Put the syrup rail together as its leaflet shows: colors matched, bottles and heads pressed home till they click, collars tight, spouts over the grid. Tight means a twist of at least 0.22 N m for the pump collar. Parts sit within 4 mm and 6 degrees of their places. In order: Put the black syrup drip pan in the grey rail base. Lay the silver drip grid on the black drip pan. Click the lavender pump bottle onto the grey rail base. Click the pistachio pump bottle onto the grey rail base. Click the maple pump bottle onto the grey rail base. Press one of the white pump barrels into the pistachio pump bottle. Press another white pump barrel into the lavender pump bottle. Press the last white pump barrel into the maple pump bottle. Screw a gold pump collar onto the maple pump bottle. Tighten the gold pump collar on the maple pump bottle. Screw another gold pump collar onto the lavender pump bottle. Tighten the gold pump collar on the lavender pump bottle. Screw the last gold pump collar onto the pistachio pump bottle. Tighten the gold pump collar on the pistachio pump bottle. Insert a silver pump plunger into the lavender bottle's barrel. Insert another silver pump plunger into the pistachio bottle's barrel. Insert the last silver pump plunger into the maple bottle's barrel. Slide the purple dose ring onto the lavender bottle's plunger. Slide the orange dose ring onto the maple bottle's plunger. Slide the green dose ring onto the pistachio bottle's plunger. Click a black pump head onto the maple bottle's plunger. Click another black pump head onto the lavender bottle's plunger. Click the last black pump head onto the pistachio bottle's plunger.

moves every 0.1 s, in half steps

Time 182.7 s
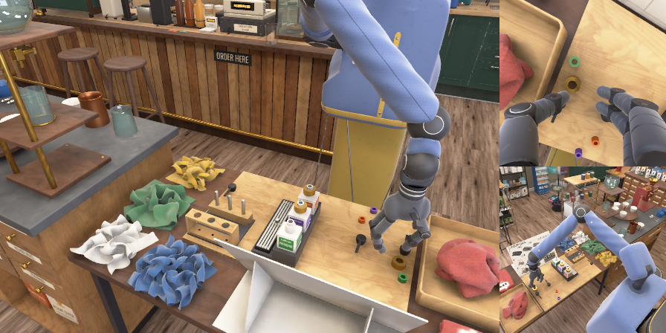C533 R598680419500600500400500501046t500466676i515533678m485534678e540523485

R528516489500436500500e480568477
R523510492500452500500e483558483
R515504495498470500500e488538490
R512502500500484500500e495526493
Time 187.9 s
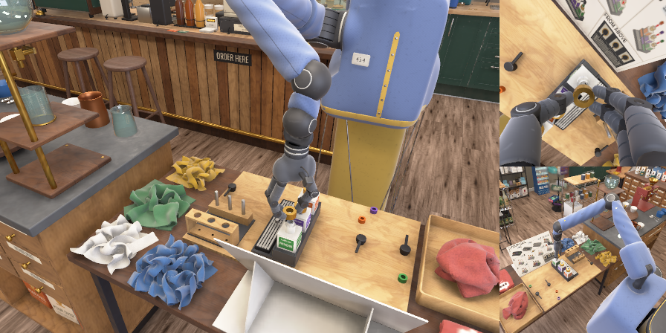C533 R525657431497600499404497473027t500474676i515526678m485521678e482518518

hold
hold
hold
hold
hold
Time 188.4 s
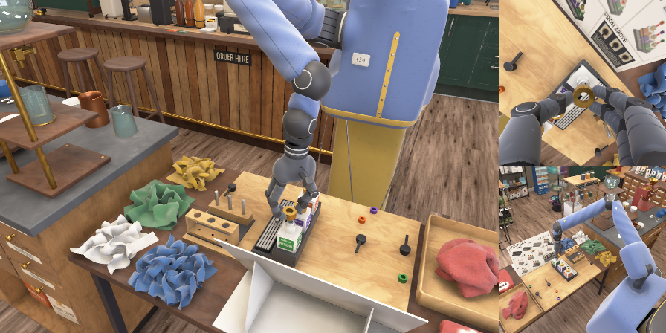C533 R525657431497600499404497473027t500474676i515526678m485521678e482519518

R505502493
R508506486502500500500
R509508484
R506508487
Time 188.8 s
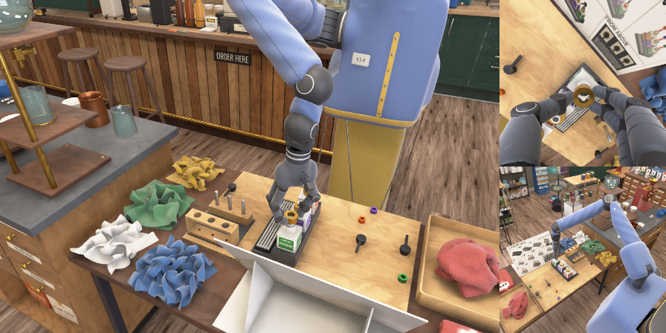C533 R526659428497600500404498473027t500474676i515526678m485521678e484520515

R503508495
R502510500
R502510502
R504510501
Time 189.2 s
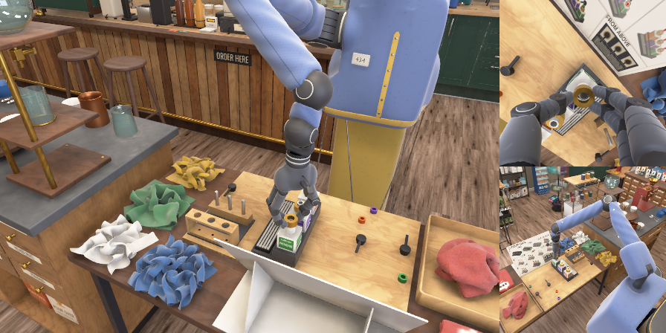C533 R526662428497600500404498473027t500474676i515526678m485521678e484522514

R504508501
R502508502
R502510502
R502514502
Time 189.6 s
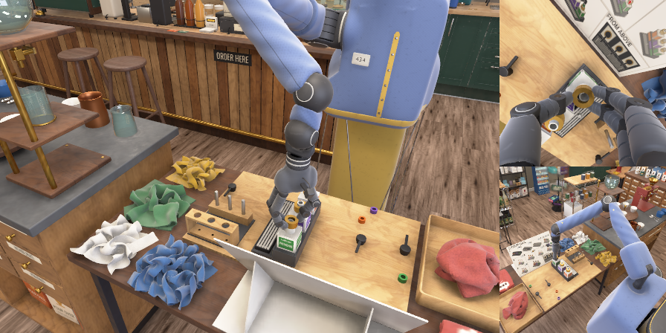C533 R526663428497600500404497473027t500473676i515525677m485520677e484523513

hold
R502508500
hold
hold
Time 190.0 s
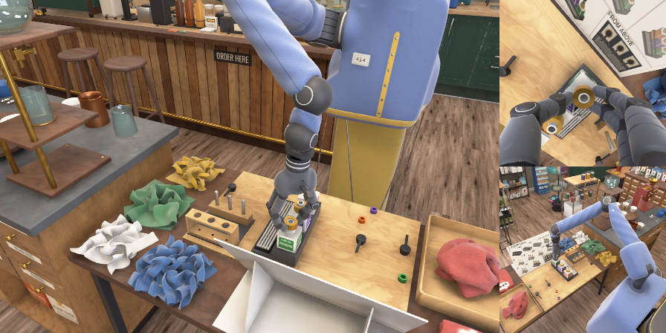C533 R526665428497600500404497473027t500474675i515526678m485521678e484524513

R504498501500542500500e472548501
R504498501498584500500
R502498500498604500500t500509498i500488496m500492497
R504498499500604500500
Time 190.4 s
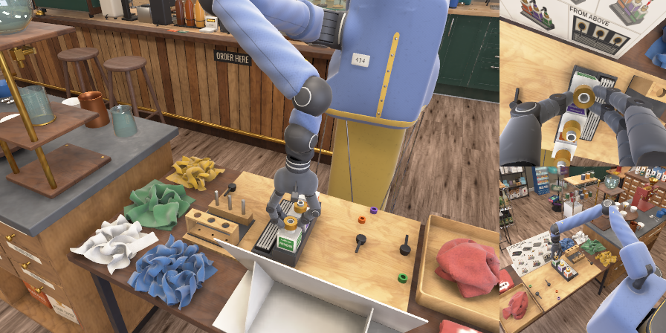C533 R526665428498600501404498529027t500474676i515526678m485521678e479533513

R504498499500602500500
R502498502500598502500e495522495
R502498502500592502500
R502498502500596502500e493526495
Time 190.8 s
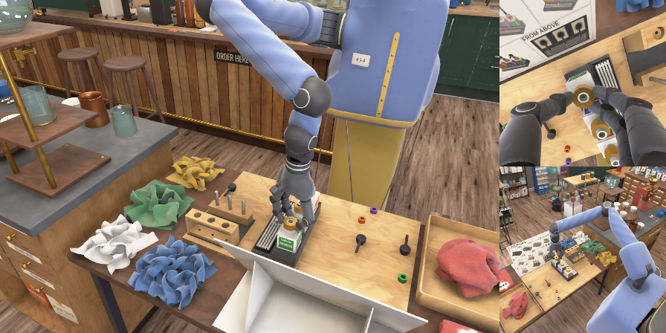C533 R527665427499600502446498584027t500474676i515525678m485520677e476538513

R500498502500600500500
R501498504500602500500m500495498
R501498504502604500500e486538501
R503498504502604500500
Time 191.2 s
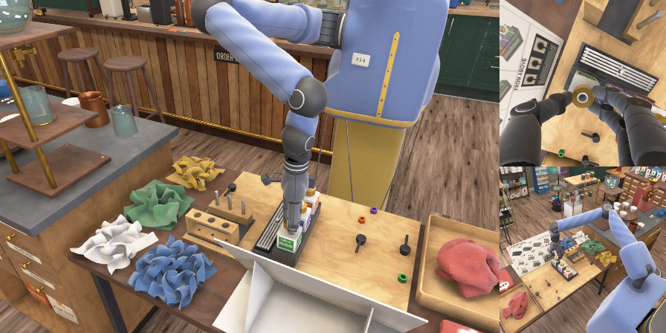C533 R527665427501600502519498598027t500472676i515524678m485519677e472545514

R503500504502602500500i500491498m500496499
R501498506502598500500e488532502
R501498506502600500500
R503500506502598502500
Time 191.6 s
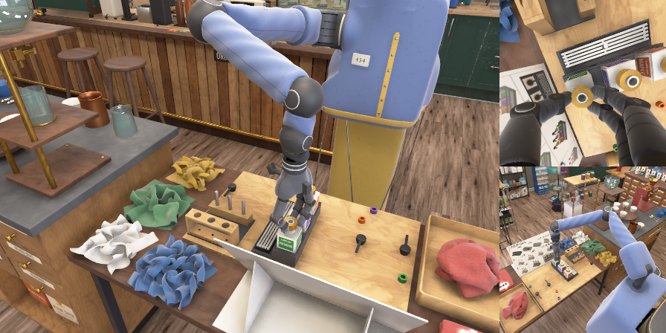C533 R526665427503600501579498561027t500472677i515524678m485519677e469551515

R503500506500600500500
R503500508500600500500e489532504
R503498508502598500500e491528504
R503500508502598500500e491528504
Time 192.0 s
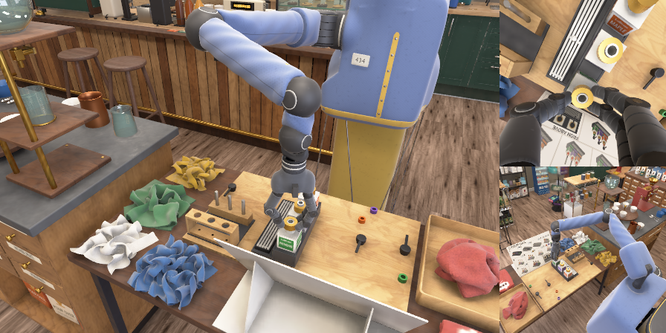C533 R526665426502600499600498494027t500472677i515524678m485519677e467557516

R506500509500598498500e491530504
R506498509500594498500e492524503
R506498509502592498500e498510500
R508498509502590500500e500510498
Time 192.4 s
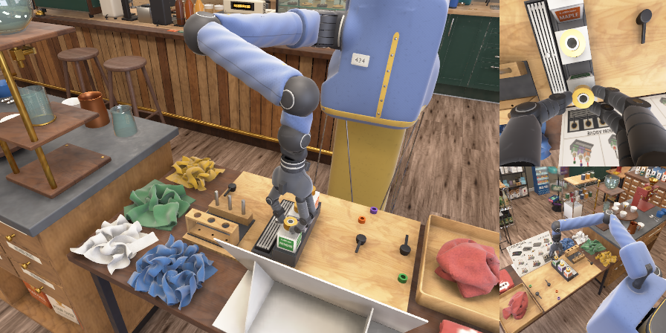C533 R525665427502600498573497432027t500473676i515525678m485520678e465560517

R510498508500590500500t500512496i500491497e504492497
R511498506500592500500e507490495
R511498506500596498500e502504498
R511498504500598498500e503518493
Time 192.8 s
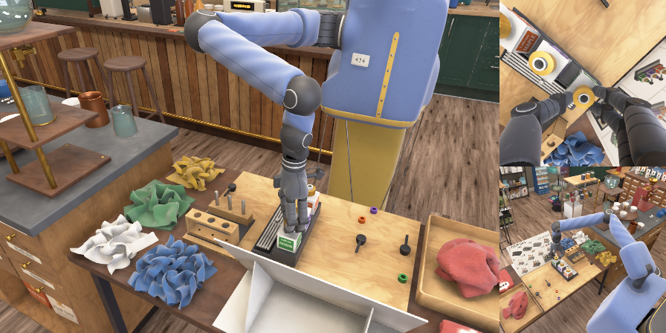C533 R525665427500600497513497401027t500474676i515526678m485521678e466559517

R511498504500596498500e509492492
R511498502500590500500i500489496m500494498e507488495
R511496502500564500500e507500493
R508496501500528500500
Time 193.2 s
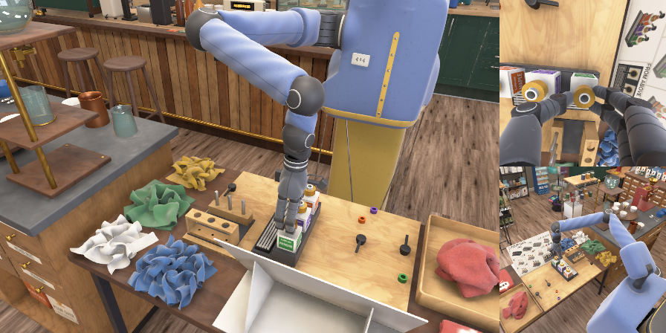C533 R525665428498600498459497409027t500474676i515526678m485522678e467557516

hold
R508496501
Rt500509497
Rt500504499i500495499m500497499
R508496501500496498500t500499500i500501500m500501500e506488497
R508496501500494498500t500498500i500502500m500502500e504486499
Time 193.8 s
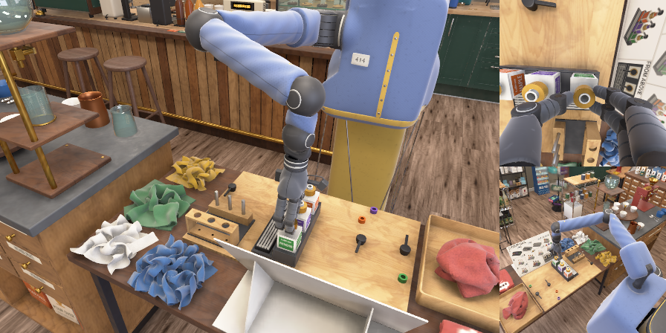C533 R525665428498600498459497409028t500474676i515527678m485522678e467556516

R508496499500494500500t500497500i500503500m500503500
R506498499500470500500t500496500i500503500m500503500
R504498499500432500500t500497500
R502496502500408500500t500499500i500501500e502484502
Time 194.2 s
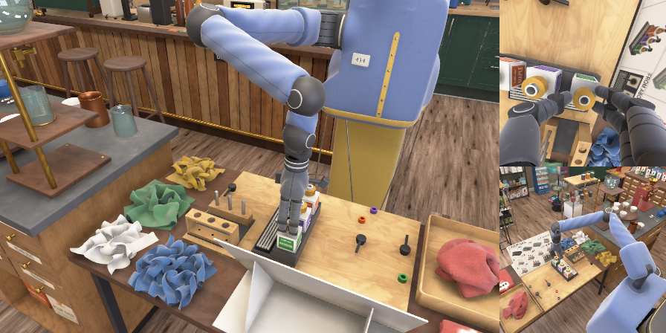C533 R526665428499600498482497402036t500470676i515531678m485527678e468554516

R502496500500402500500
R502496500500402500500e506474501
R504498501500402500500
R504496499500400500500m500503500
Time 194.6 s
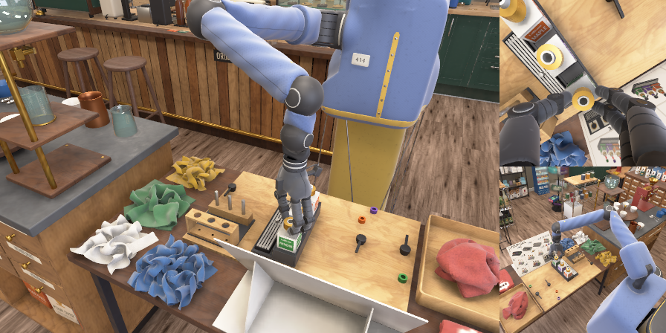C533 R526665427501600497551497414036t500470676i515531678m485527678e469548517

R502496502502402500500t500499500e509480496
R502496500500400500500
R502496500500400500500e515470495
R504498499500398500500
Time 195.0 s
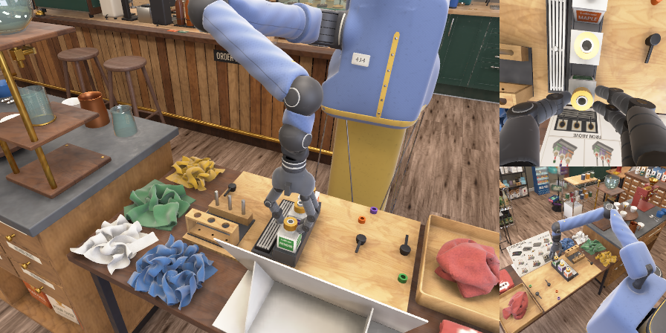C533 R526665427503600499595497469039t500469676i515531678m485529678e471543516

R504496499500398500500
R504496501500398500500e521472490
R502496502500398500500t500501500
R504496499500398500500
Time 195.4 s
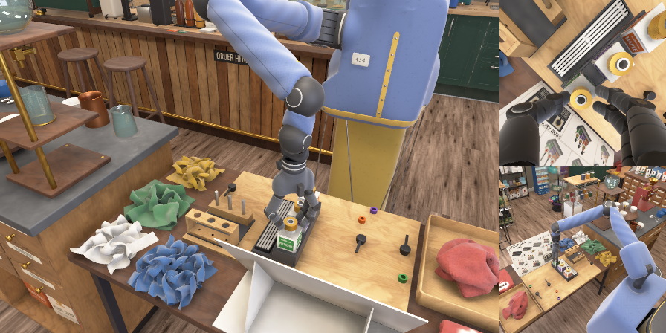C533 R526665427503600501591497542040t500468676i515531678m485530678e475536515

R504498501500398500500t500502500e528468489
R504496501500396500500
R502496502500396500500
R502496502500396500500t500502500e531466490
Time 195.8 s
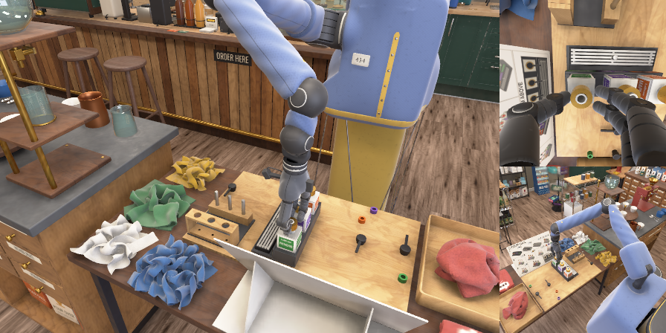C533 R527665427502600503537497593039t500468677i515531678m485530678e481528513

R503498504500396500500
R503496504498392500500t500502500
R503496504500392500500e537462491
R502496502500392500500
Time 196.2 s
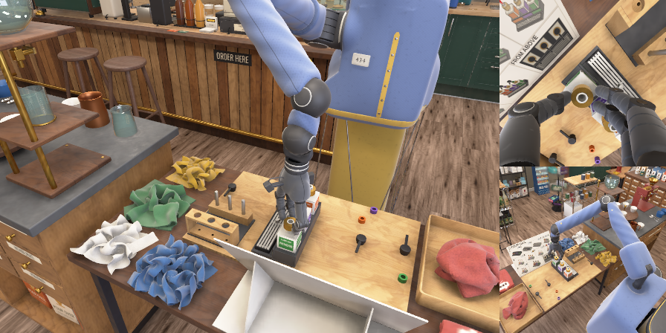C533 R526665428500600503461497592038t500469677i515531678m485530678e489520512

R502496502500392500500i500499500
R500496502500394500500e537466493
R500496502498394500500t500499500
R502496502498392500500t500505500i500494500m500495500
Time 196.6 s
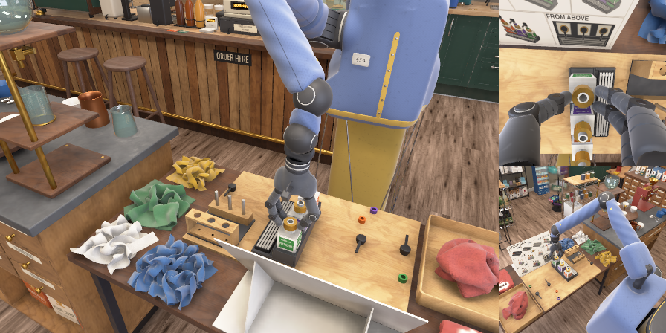C533 R526665428498600502407497538037t500470677i515530678m485530678e497511511

R502496502500392500500e543468492
R502496500500406500500t500505500i500494500m500495500
R502496500500446500500t500500499i500499500m500495500
R500498502500494500500t500500499i500499499m500499500e489512498
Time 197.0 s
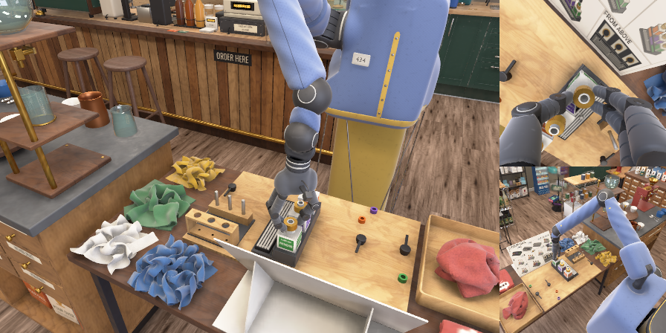C533 R526665428498600500403498476030t500473677i515527679m485525678e504505510

R502498502500550500500t500505498i500495498m500498499e464534501
R502500502500590500500t500510497i500492497m500495498
R502498502500608500500t500513496i500490497m500493497
R502498502500608502500t500514496i500490497m500493498
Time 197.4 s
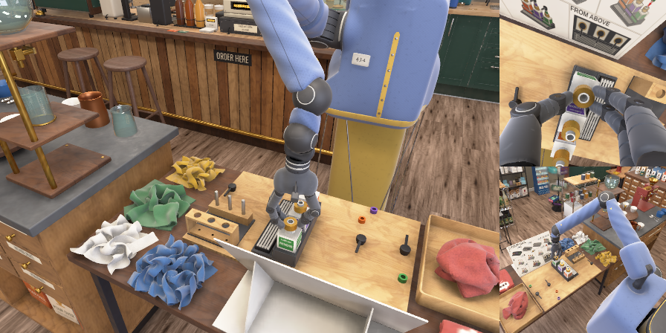C533 R526665428498600501404498528028t500473676i515525678m485522677e496512511

R504498501500608502500e465544498
R502498502500608500500m500495499
R502498502500608500500t500513496
R501498504500608500500e467546500
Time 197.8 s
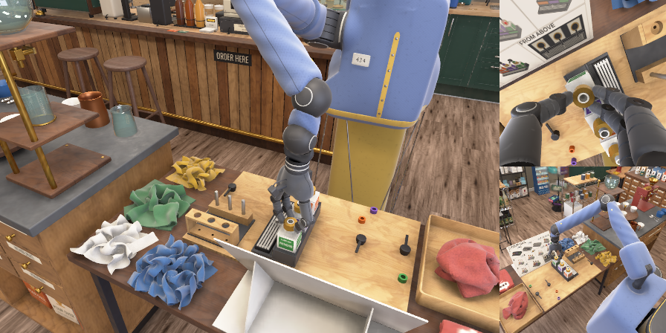C533 R527665427500600502453498588027t500473676i515525678m485521677e487521512

R503500504500606502500
R503500504500606502500
R503500504500602500500
R501500506502604500500e472544503
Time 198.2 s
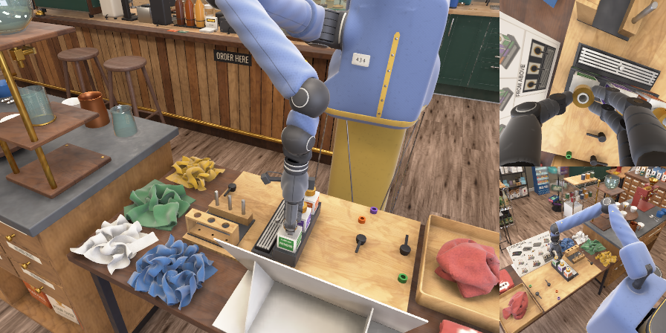C533 R526665427501600502527498596027t500473677i515524678m485521677e480529513

R503500506502604500500
R503500506500604500500
R503500508500602500500e474544505
R503500508502602500500e482538501
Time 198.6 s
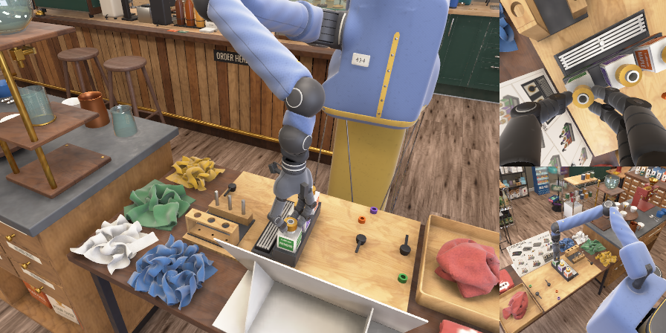C533 R526665427502600500585498552027t500472677i515524678m485521677e475537515

R505500507502604500500e482540501
R505500507502602500500e480542504
R507500507500598500500e482540503
R507500507500596500500e484538503
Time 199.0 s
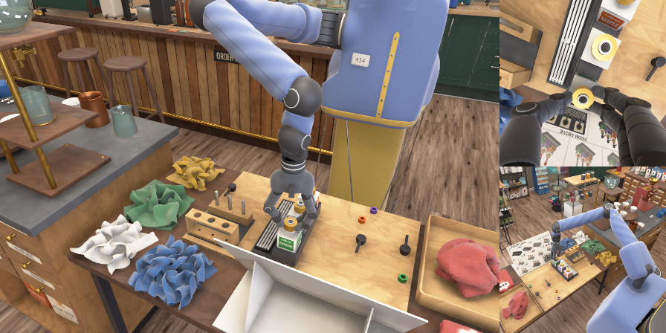C533 R525665427502600499598498480027t500473677i515524678m485521677e471544516

R507500507500598500500i500493498e488534500
R507500505500598498500e490532500
R509500504500598498500
R509500504500598500500
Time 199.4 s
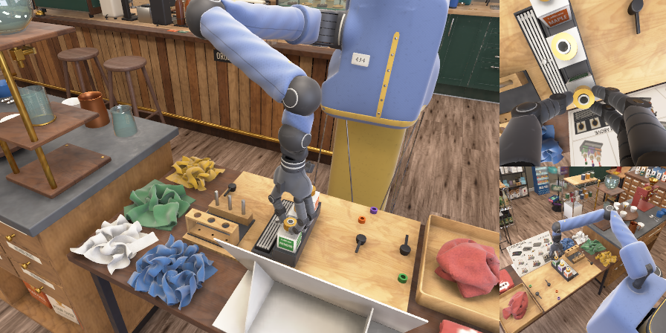C533 R525665427501600497561497421027t500474677i515524678m485522677e468550517

R509500504502600500500m500493498e497530494
R509500502500598500500e499526494
R509500502500596500500e499528494
R509500502500598500500e499528494
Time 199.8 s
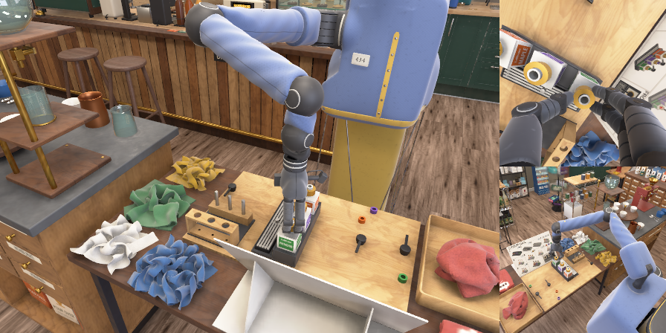C533 R525665428499600497493497400027t500474676i515525678m485523678e467555517

R508500501500578500500e501522494
R506500501500540500500
hold
hold
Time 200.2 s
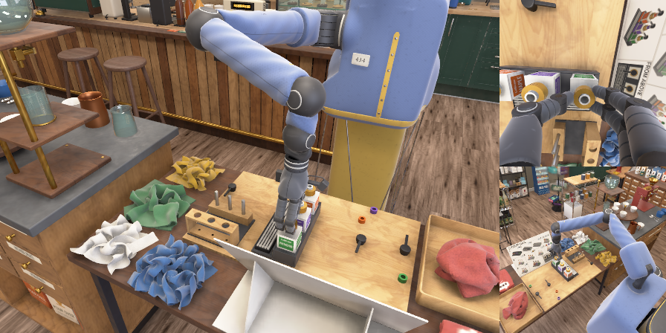C533 R526665428498600498458497409027t500475676i515525678m485523678e467557516

R506498501500496500500t500509497i500493498m500494498e504496497
R506498501500494500500t500503499i500498499m500498499e506488497
Rt500499500i500501500m500501500e506488497
R506498501500492498500t500498500i500502500m500502500
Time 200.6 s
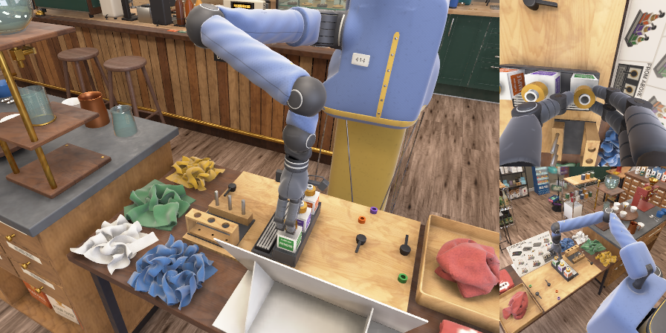C533 R526665428498600498460497408029t500474676i515526678m485524677e468554516

R504500499500458498500t500497500i500503500m500503500
R504498499500422500500t500496500i500503500m500503500
R504496499500404502500e506480499
R504496499500400500500i500501500
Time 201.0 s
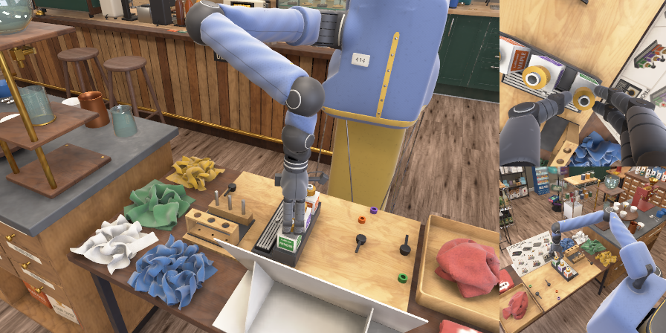C533 R526665428500600497505497400036t500470676i515530678m485528678e468552516

R502498500502402500500m500502500e506476501
R500498500500402500500
R502496500500402500500
R504496501500402500500t500499500e511476496
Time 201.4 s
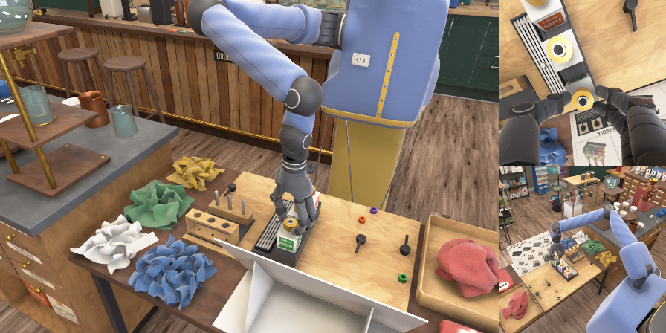C533 R526666427502600498570497429038t500469676i515530678m485529678e469547517

R504496501500402500500
R504496499500402500500e517472493
R502498500500400500500
R502496500500396500500
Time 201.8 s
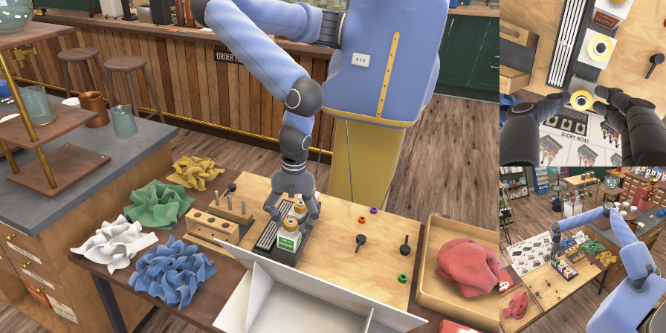C533 R526665427503600499600497493039t500468677i515530678m485530678e473540516

R504498501500396500500t500501500e524468489
R504496499500396502500
R504496501500398500500
R504496501500400500500e525470491
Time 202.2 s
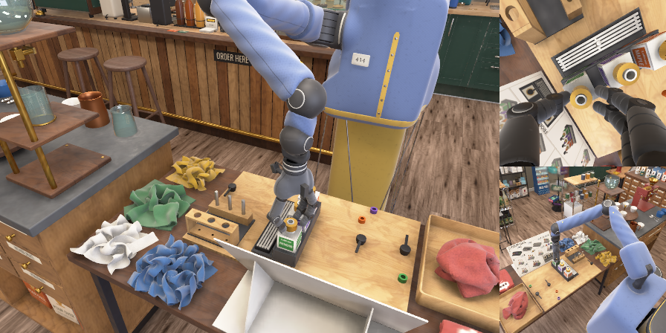C533 R527666427502600502578497563040t500468677i515530678m485530678e478533514

R502496502500398500500
R502496502500396500500t500502500e532466488
R503498504500394500500t500501500
R502496502500394500500e535462492
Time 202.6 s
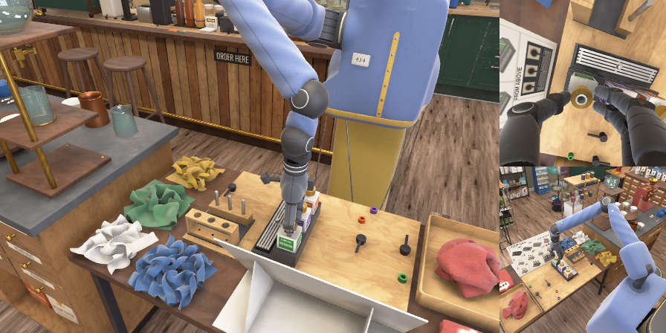C533 R526666427501600503512497599039t500468677i515530678m485530678e484524512

R503496504500394500500
R502496502500394500500
R502498502500392500500e539464491
R502496502500392500500
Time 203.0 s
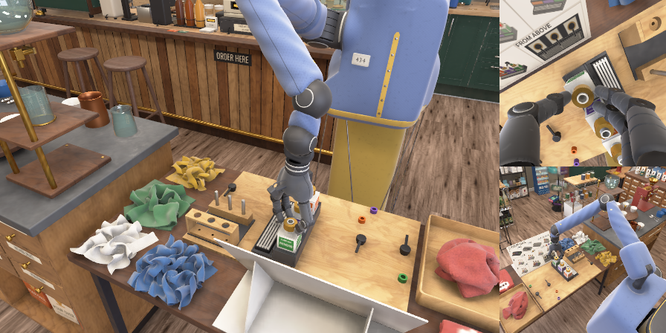C533 R526666428499600503439497580039t500469677i515530678m485530678e493516511

R502496502500392500500
R500496502498394500500t500501500i500499500
R500496502498394500500t500506500i500495500m500496500e542468494
R500496502500398500500
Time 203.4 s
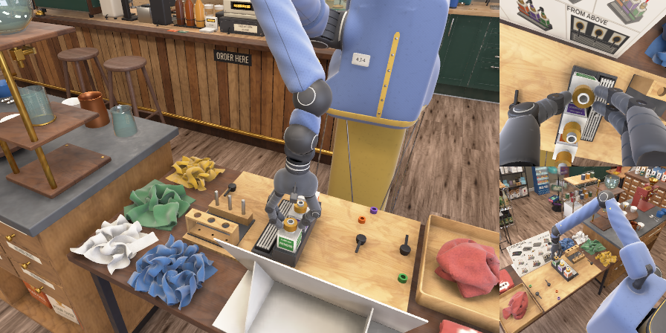C533 R526666428497600501401497513036t500470677i515529678m485529678e501508510

R502496502500418500500t500506500i500495500m500496500e525486493
R502496502500454500500t500500499i500495500m500496501
R500498502500500500500i500499499m500496500e480520500
R502498502500556500500t500500499i500500499m500495500e457540500
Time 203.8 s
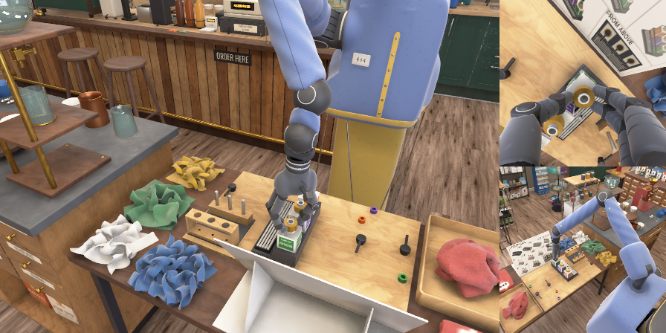C533 R526665428497600500402497478031t500472677i515526679m485524678e504506510

R502500502500594500500m500494500
R504498499500606500500i500499500m500499500
R504498499500606500500t500505499i500495499m500498499
R504498499500608500500t500510497i500492498m500495498e465544498
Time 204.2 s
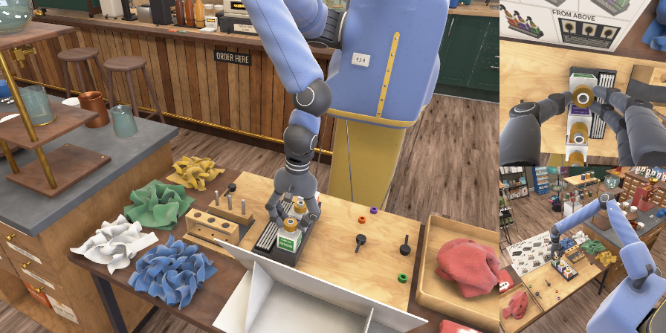C533 R526665428498600502412498548030t500471677i515526678m485522678e494514511

R504500501500610500500t500513496i500491498m500492497
R504498501500608502500t500512496
R502498502500608502500
R502500502500608500500t500512496i500492498e468546502
